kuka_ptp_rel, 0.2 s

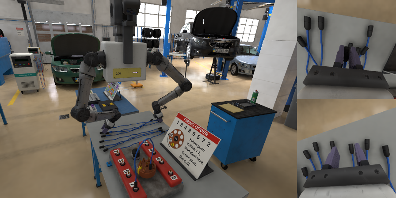R joints 12 21 -120 99 19 -108 30, -41 -181 81, -1 -62 -78, -100 3 0, 43. L joints 9 57 -112 112 -4 -73 19, -23 353 88, -2 32 -95, 100 6 0, 17. Torso joints 681. Base. Camera 1182 -300 849, -85 37 -37, 38 92 4

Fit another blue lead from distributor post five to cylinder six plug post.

R: PTP_REL {A1 -1.53, A2 -1.77, A3 0.77, A4 -4.07, A5 2.13, A6 -3.27, A7 -0.47}
R: GRIP(55.5)
L: GRIP(0.0)
